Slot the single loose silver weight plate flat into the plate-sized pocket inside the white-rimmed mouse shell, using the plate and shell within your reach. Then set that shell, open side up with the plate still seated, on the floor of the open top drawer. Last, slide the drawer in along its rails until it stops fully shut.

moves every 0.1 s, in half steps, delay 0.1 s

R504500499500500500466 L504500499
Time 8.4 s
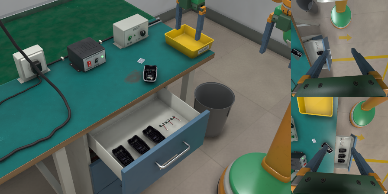C543 R536653491500600500567501426080e570599528 L592635431500600499567500426080e626589396

R493504505499508506500
R476508514498522513500
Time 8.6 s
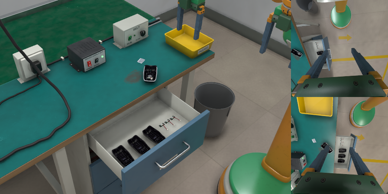C543 R535653491499600500566501425057e570599528 L592635431500600499567499426080e626590396

R460512525497536521500
R447518533496546527500
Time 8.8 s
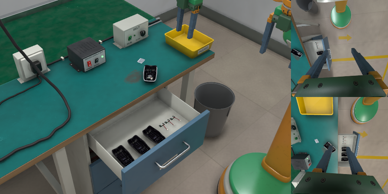C543 R532655493494600500558504419046e571599529 L592635431500600500567499426080e626590396

R441520536497552531500
R439520537497554533500
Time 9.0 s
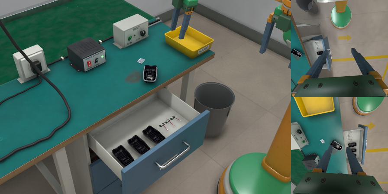C543 R524658498480598501537509407046e574597531 L592635432500600500567499426080e626590396

R438518539496554533500
R438518541496554533500
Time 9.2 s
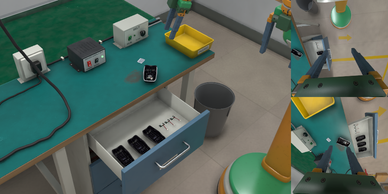C543 R517660503470595505517510402046e575596531 L592635431500600500567499426080e626590396

R438518541497554533500
R440516541497554533500
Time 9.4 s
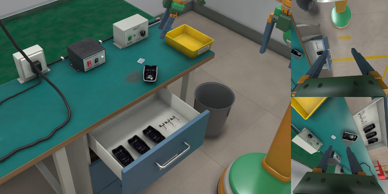C543 R510662507461591511496510401046e574597531 L592635431500600500567500426080e626590396

R440516543496554533500
R442516542498552533500
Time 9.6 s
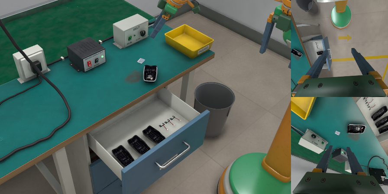C543 R505663511455588516480508402046e573599531 L592635431500600500567500426080e626590396

R453512534499544529500
R470508525497532521500
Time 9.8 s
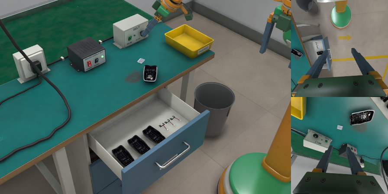C543 R498666516448581526459503409046e570605529 L592635431500600500567499426080e626590396

R484504513498518513500
R497500505
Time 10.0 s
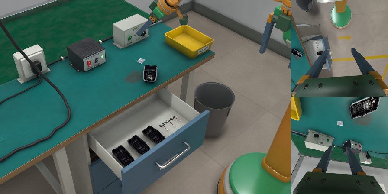C543 R495666517446579529453500412046e569607529 L592635431500600499567499426080e626590396

hold
hold
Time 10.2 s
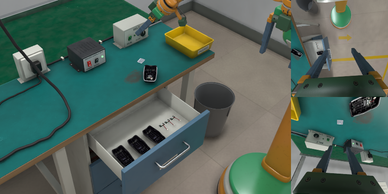C543 R495666518446579529452500412046e569607529 L592635431500600500567499426080e626590396

hold
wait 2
R506498501
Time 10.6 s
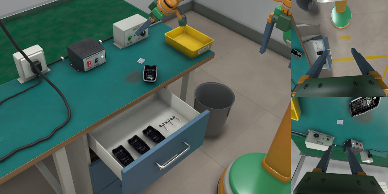C543 R495666518446579529452500412046e569607529 L592635431500600500567499426080e626590396

hold
hold
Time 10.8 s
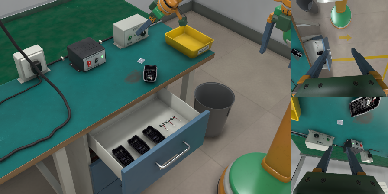C543 R496666518446579529452500412046e569607529 L592635431500600500567499426080e626590396

hold
R502500500 L502502500
R504508499e498514498 L502510500e498510502
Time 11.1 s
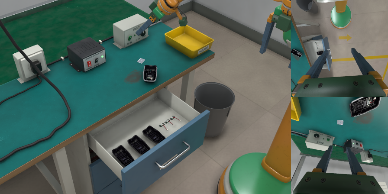C543 R496666518446579529452500412046e569607529 L592635431500600499567499426080e626590396

R504524499e500528500 L504524499e498526502
R502538500e498540498 L504540499e498540502
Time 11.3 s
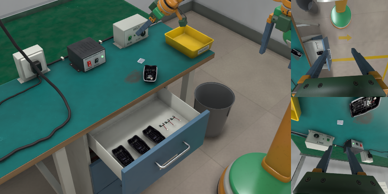C543 R496668518446579529452500412046e569610529 L592637431500600500567499426080e626592396

R502548500e498548498 L504550499e498546500
R504550499e498548498 L502550500e498546500
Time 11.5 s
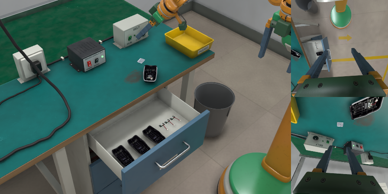C543 R496673518446579529452500412046e569615528 L592642431500600499567499426080e626597396

R504544499e500546500 L502544500e498544502
R504540501e500546500 L504542501e498544502
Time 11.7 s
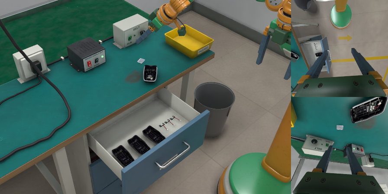C543 R496677518446579529452500412046e569617528 L592646431500600500567499426080e626600396

R504538499e500544500 L504540501e498542502
R502538500e498542498 L504538499e498540502
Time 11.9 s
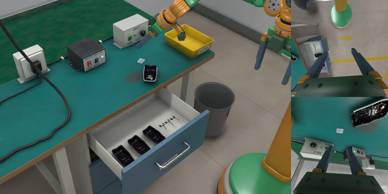C543 R496683518446579529452500412046e569624529 L592652432500600500567499426080e625607396

R502534500e500542500 L504534499e499538504
R502520500e500532500 L502522500e501528506
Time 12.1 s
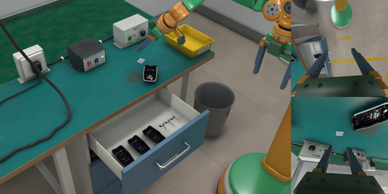C543 R496686518446579529452500412046e569626528 L592655432500600500567499426080e625609396

Re500516500
R504498501 L504500499
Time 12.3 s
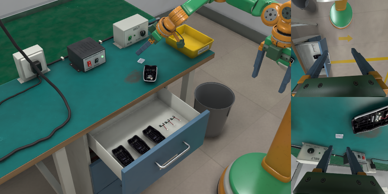C543 R496689517446579529452500412046e569630529 L592658431500600499567499426080e626612397

hold
hold
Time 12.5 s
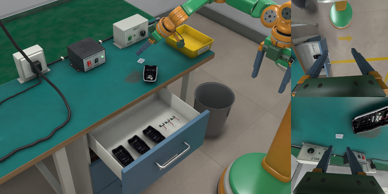C543 R496689518446579529452500412046e569629529 L592658431500600499567499426080e626612396

hold
R499526504500498500500
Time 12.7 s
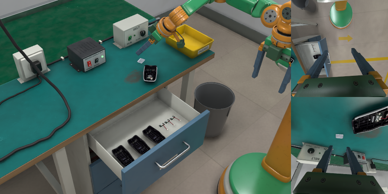C543 R496689518446579529452500412046e569629529 L592658431500600500567499426080e626612396

R495548509500496500500
R497552509500496500500
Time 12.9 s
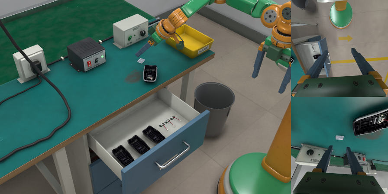C543 R495692518446579529453500412046e569630528 L592658431500600500567499426080e626612396

R499542504
R502530502
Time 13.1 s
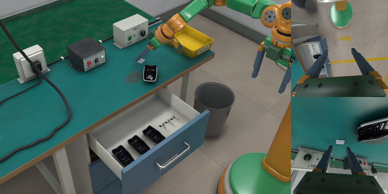C543 R495698519446579528454500411046e568633528 L592658431500600500567499426080e626612396

R504520499
hold
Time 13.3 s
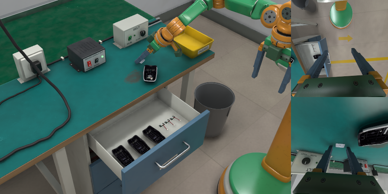C543 R494701519445579528454500411046e568635528 L592658431500600500567499426080e626612396

hold
hold
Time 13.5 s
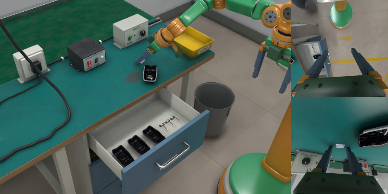C543 R495701519445578529455500411046e567635528 L592658431500600500567500426080e626612397

R504502497
R506500497
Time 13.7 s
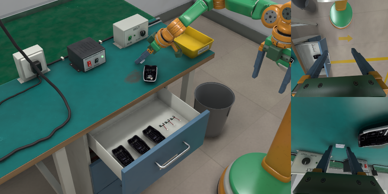C543 R495701519445578529455501411046e567635528 L592658431500600500567499426080e626612397

hold
R506504497
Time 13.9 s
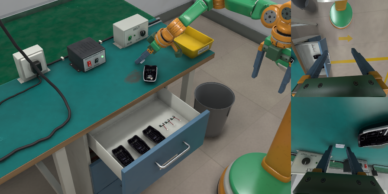C543 R495701519445579529455501411046e568635528 L592658432500600499567499426080e626612397

hold
hold
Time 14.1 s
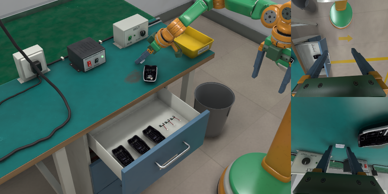C543 R495701519445578529455501411046e568635528 L592658431500600500567500426080e626612396

hold
R506504497498500500460
R506504497498500500460
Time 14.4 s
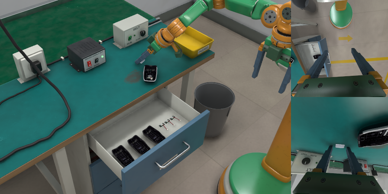C543 R495701519445578529455501411046e568635528 L592658431500600500567499426080e626612397

R503504495498500498463
hold
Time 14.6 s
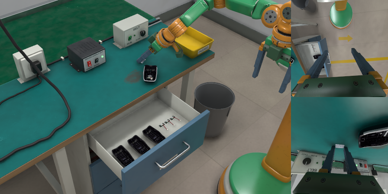C543 R495701519445578529455501411029e568635528 L592658431500600500567500426080e626612397

R501490496
R503466495498498500500
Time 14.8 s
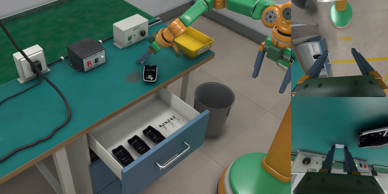C543 R495701519445579529455501411029e568635528 L592658431500600500567499426080e626612397

R513444480498490500500
R526436451500476500500
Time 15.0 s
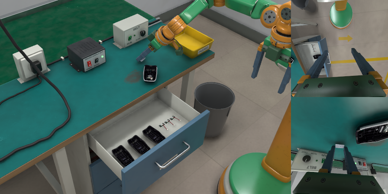C543 R495696518445579527456500410029e568633528 L591658431501600499567499426080e626612397

R534450427500462502500
R537474410500454500500
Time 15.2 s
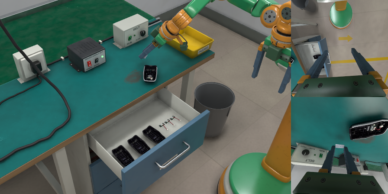C543 R499689509441578519469500405029e571625529 L592658431500600499567499426080e626612396

R533492417500456500500
R522500439500468500500
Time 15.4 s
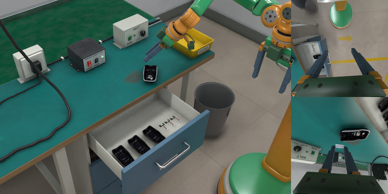C543 R503688500439578510485501401029e571623530 L592658431500600500567499426080e626612397

R514500463498480498500
R509500482
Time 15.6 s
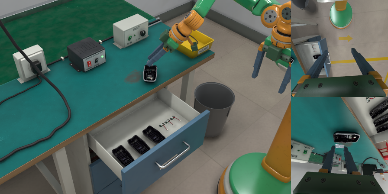C543 R504688496439579505493500400029e571623530 L592658431500600499567499426080e626612397

hold
hold
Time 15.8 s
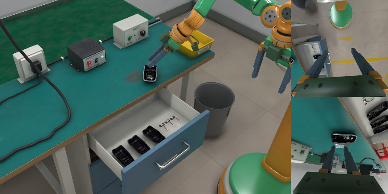C543 R504688495439579504494500400029e571623530 L592658431500600499567499426080e626612397

hold
R500516502500498502500
R499532504500494502500
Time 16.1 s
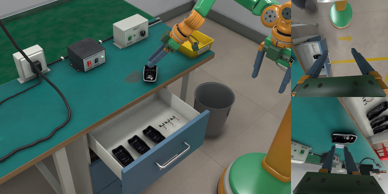C543 R504689495439579503494500400029e571623530 L592658431500600500567499426080e626612397

R499532504
R500524502
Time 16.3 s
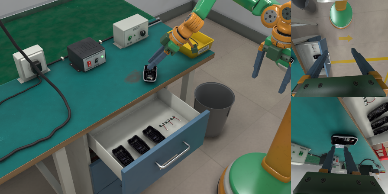C543 R504693496438579502497500400029e571625530 L592658431500600500567499426080e626612397

R502520500
R504516499
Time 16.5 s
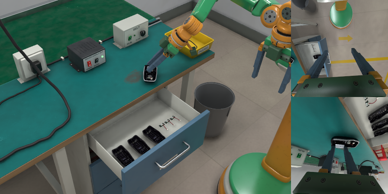C543 R503695496438579502497500400029e570625529 L592658431500600500567499426080e626612397

R504514499
R502512500
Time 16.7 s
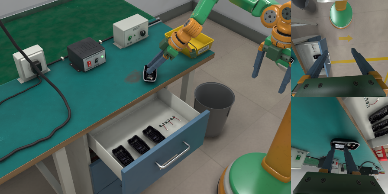C543 R503697496438579502497500400029e570627529 L592658431500600500567499426080e626612397

hold
hold
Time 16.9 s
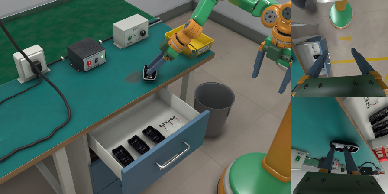C543 R504698496438579502497500400029e570628529 L592658431500600500567500426080e626612397

hold
hold
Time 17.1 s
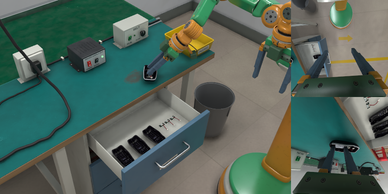C543 R504698496438578502497500400029e570628529 L592658431500600500567500426080e626612397

R500504502500500500510
R500504500500500500504
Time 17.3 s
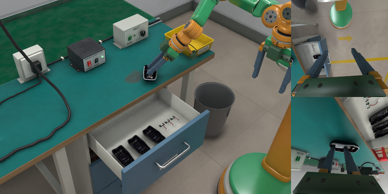C543 R504698496438578502497501400030e570628529 L592658431500600500567499426080e626612397

R500504500
hold
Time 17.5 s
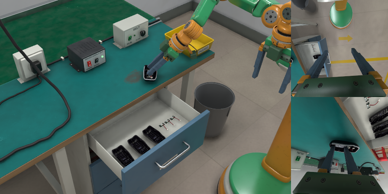C543 R504698496438578502497501400031e570628529 L592658431500600500567500426080e626612397

R500494500
R500478500
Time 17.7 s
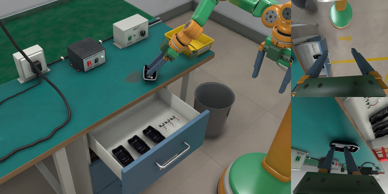C543 R504698496438578502497501400030e570628529 L592658431500600500567499426080e626612397

R500458498500506500500
R504442497500518500500
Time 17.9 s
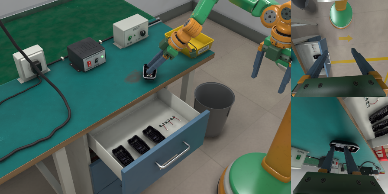C543 R503695496438579503496501400031e570627529 L591658432501600499567499426080e626612397

R503450493498534500500
R501474492498546500500
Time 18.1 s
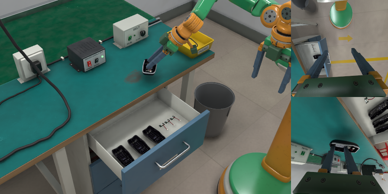C543 R503689496439579508487500401031e570626529 L592658431500600500567499426080e626612397

R501492492498556498500
R503500491498558498500
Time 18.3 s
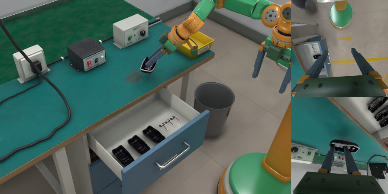C543 R503687494443579521464499407031e565642524 L592658431500600499567499426080e626612397

R506500487500558498500
R507498485500558498500
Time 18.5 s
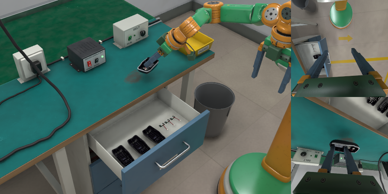C543 R503687493450580533445499417031e561650514 L592658431500600499567499426080e626612397

R507496483500558498500e472516409
R507498481500556498500e474486421
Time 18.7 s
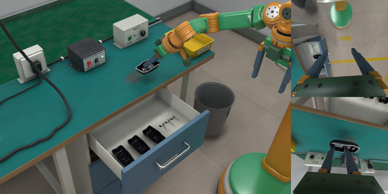C543 R503687491459581543428500431031e558652504 L592658431500600499567499426080e626612397

R507498483500554500500e474462431
R506496485500550500500e481460434
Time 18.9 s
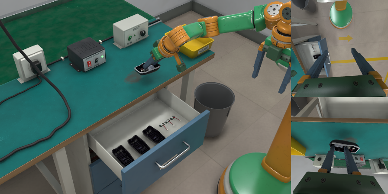C543 R504687489469581550415500447031e555649497 L592658431500600499567499426080e626612397

R504494489500542500500e492472439
R505496491498528500500
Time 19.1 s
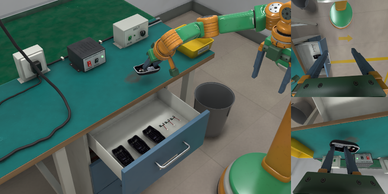C543 R504687488476581554409500459031e554646493 L592658431500600499567499426080e626612397

R505498495498514502500
R506498499500504502500
